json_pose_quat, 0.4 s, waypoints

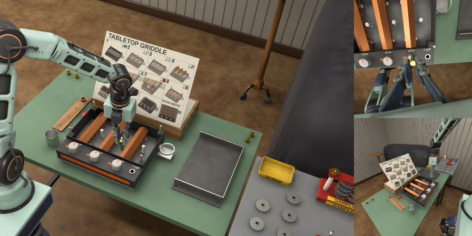R 369 -215 201, 0 0 -100, 14 -99 0, 13. Base. Camera -466 -659 1241, 69 20 -70, 35 -93 8
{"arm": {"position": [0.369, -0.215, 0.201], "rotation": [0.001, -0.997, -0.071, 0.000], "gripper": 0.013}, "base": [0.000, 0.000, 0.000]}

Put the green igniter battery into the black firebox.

{"arm": {"position": [0.341, -0.269, 0.148], "rotation": [-0.002, -1.000, 0.020, 0.003], "gripper": 0.008}}
